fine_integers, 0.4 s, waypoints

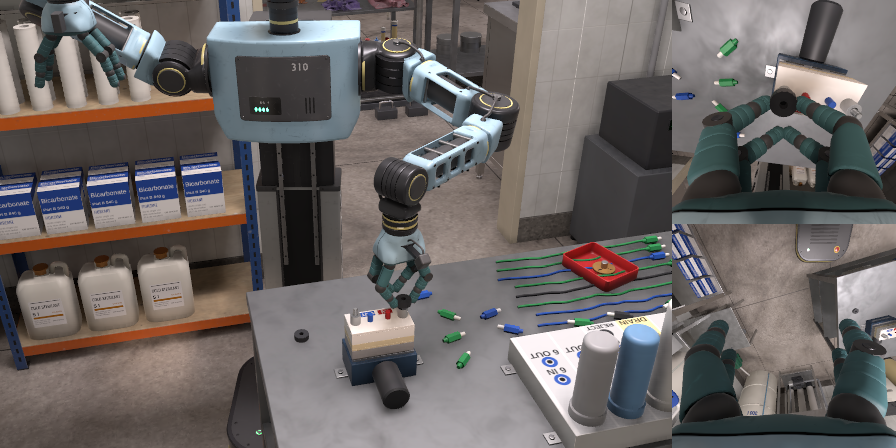R 363 -331 489, 0 0 -100, 0 100 0, 112, tips 19 -66 131, 19 66 131, -19 66 131, -19 -66 131. L 531 228 147, 0 0 -100, 44 -90 0, 20, tips 18 18 130, 19 -19 131, -19 -6 127, -19 5 127. Base. Camera 1599 171 908, -86 -4 -50, -3 100 -2
36308,-33062,48949,-3,-31394,-11,11170,1858,-6587,13115,1857,6572,13121,-1857,6571,13121,-1857,-6572,13120,53101,22771,14665,30613,7020,37,2000,1839,1754,13018,1857,-1866,13059,-1857,-619,12671,-1857,512,12681,0,0,0

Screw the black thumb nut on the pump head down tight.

36274,-33068,48960,-2,-31411,2,11170,1858,-6583,13116,1857,6567,13122,-1857,6567,13122,-1857,-6567,13122,53275,24735,14721,29920,-9549,-8,499,1836,358,12486,1857,413,12065,-1857,407,12100,-1857,-458,12093,3,4,1
